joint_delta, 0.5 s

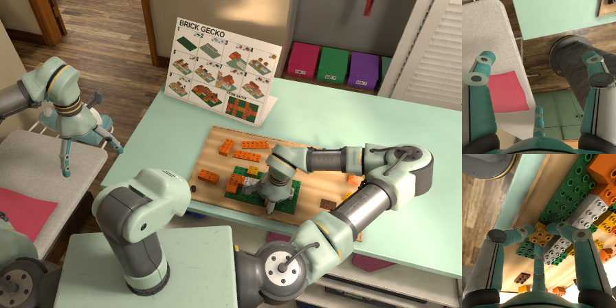R joints 103 61 -122 132 -129 79 -112, 392 -284 35, 15 3 -99, 94 -30 13, 28, tips 0 -18 145, 21 11 146, -21 12 146. L joints 108 45 -89 109 -116 122 -67, 450 218 235, 0 0 -100, 0 -100 0, 142, tips 0 82 147, 71 -41 147, -71 -41 147. Torso joints 371. Base. Camera -209 -106 970, 65 -6 -76, -7 -100 2

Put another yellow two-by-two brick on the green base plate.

R506451497444573535450486i498500500m503500499 B500500500
